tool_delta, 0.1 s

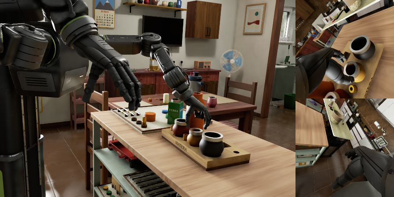R -64 107 462, 0 100 0, 96 0 -30, 81, tips 13 -10 103, 18 89 104, 3 90 105, -11 90 102, -24 88 86. L 202 310 958, -1 100 0, -100 -1 9, 51, tips 12 -7 104, 20 -71 105, 5 -71 105, -8 -34 55, -18 -33 49. Base. Camera 426, 1 21 98, 100 -4 0

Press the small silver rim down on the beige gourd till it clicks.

R500500500500500500500 L501500500500500500491t500495500i500505500m500505500r500500500l500500501 B500500500
